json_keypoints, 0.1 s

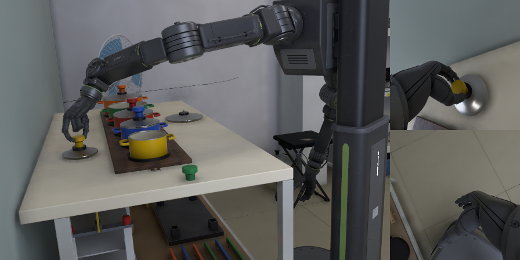R 276 -276 441, 27 72 -64, 10 -68 -73, 81, tips 13 -10 103, 18 89 104, 3 90 105, -11 90 102, -24 88 86. L 440 681 906, 0 0 -100, 3 -100 0, 28, tips 14 -18 104, 20 -59 105, 5 -59 105, -8 -34 53, -17 -33 47. Base. Camera -590 1228 1177, 69 -69 -24, -72 -70 -6
{"right": {"points": [243.8, -363.0, 517.7, 271.0, -242.0, 478.2, 280.8, -310.0, 404.7], "thumb": [12.5, -10.4, 103.3], "index": [17.7, 89.0, 104.3], "middle": [3.3, 89.7, 105.3], "ring": [-10.5, 89.9, 102.2], "little": [-23.7, 87.9, 85.7]}, "left": {"points": [440.2, 681.2, 1026.4, 440.3, 657.1, 906.4, 439.0, 705.5, 906.4], "thumb": [13.5, -18.3, 104.0], "index": [19.7, -59.3, 104.6], "middle": [5.4, -59.4, 104.8], "ring": [-8.1, -33.6, 52.7], "little": [-17.2, -32.7, 47.1]}, "base": [0.0, 0.0, 0.000]}

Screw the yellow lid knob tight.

{"right": {"points": [243.4, -363.1, 517.7, 270.7, -242.1, 478.3, 280.5, -310.1, 404.8], "index": [17.8, 89.0, 104.3], "ring": [-10.6, 89.9, 102.2]}, "left": {"points": [441.0, 681.6, 1023.5, 432.8, 665.6, 903.7, 446.8, 696.4, 903.4], "thumb": [13.5, -37.3, 99.0], "index": [18.7, -50.3, 102.6], "middle": [5.4, -50.0, 101.9], "ring": [-8.2, -33.6, 51.2], "little": [-17.2, -32.7, 45.1]}, "base": [0.0, -0.1, 0.000]}
